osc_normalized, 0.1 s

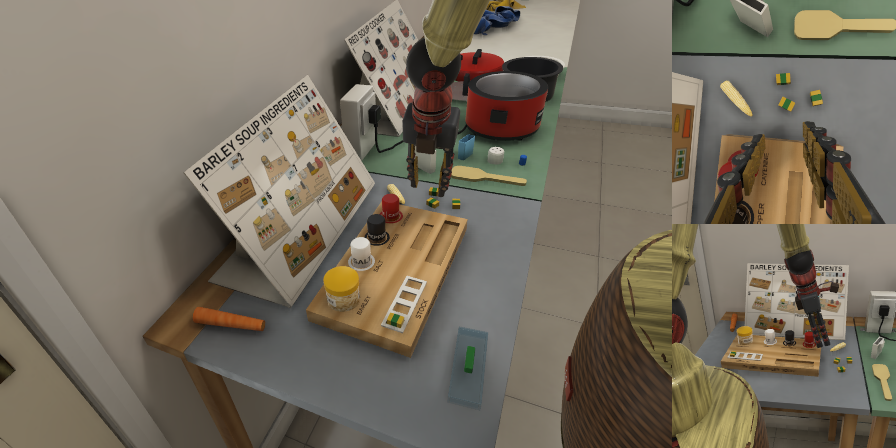R 469 -330 106, 4 -29 -96, -100 0 -5, 44. Camera 343 437 618, 32 -72 -62, -94 -34 -9

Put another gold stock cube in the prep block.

[0.003, -0.094, -0.002, 0.082, 0.021, 0.010, 0.33]
